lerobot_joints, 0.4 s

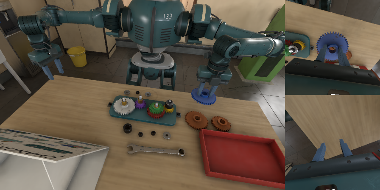R joints 85 85 -75 114 -87 99 -47, 366 -410 121, -1 0 -100, 97 -25 -1, 46. L joints 82 68 -75 129 -87 99 -121, 346 264 101, -1 1 -100, 3 100 1, 35. Torso joints 356. Base. Camera 822 56 502, -71 -10 -69, -16 99 3
{"right_j1.pos": 84.6, "right_j2.pos": 84.8, "right_j3.pos": -75.3, "right_j4.pos": 113.5, "right_j5.pos": -86.5, "right_j6.pos": 99.1, "right_j7.pos": -46.6, "right_grip.pos": 42, "left_j1.pos": 82.2, "left_j2.pos": 68.2, "left_j3.pos": -75.1, "left_j4.pos": 128.6, "left_j5.pos": -87.3, "left_j6.pos": 98.5, "left_j7.pos": -121.4, "left_grip.pos": 32, "t1.pos": 355.9, "forward.pos": 0.0, "left.pos": 0.0, "turn_left.pos": 0.0}

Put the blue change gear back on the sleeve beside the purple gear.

{"right_j1.pos": 84.7, "right_j2.pos": 84.9, "right_j3.pos": -75.3, "right_j4.pos": 113.6, "right_j5.pos": -86.5, "right_j6.pos": 99.1, "right_j7.pos": -46.6, "right_grip.pos": 42, "left_j1.pos": 86.0, "left_j2.pos": 45.5, "left_j3.pos": -77.1, "left_j4.pos": 122.8, "left_j5.pos": -86.5, "left_j6.pos": 100.3, "left_j7.pos": -104.4, "left_grip.pos": 22, "t1.pos": 355.9, "forward.pos": -0.2, "left.pos": 0.1, "turn_left.pos": 0.0}
